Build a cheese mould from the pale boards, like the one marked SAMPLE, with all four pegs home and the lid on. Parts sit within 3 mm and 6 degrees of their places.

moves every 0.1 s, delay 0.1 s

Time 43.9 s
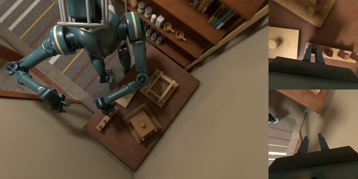C583 R388738246499594466500466406033e327707303 L465776243527594478438499421013e514719294

L500481500
L500467500
L500458500
L500454500
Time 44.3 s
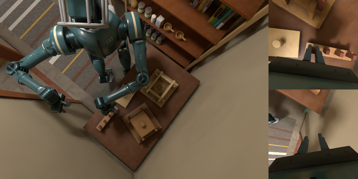C583 R388738246499594466500466406033e327707303 L465768243527594478438499421013e515715293

L500453500e501469497
Re500499500 L500453500e500459498
L500455500e500456500
L500462500e499462502
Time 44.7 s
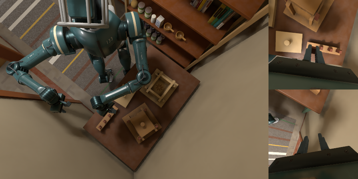C583 R388738246499594466500466406033e327707303 L465748243527594478438499421013e515701292

L500472500
L500484500
L500493500
hold
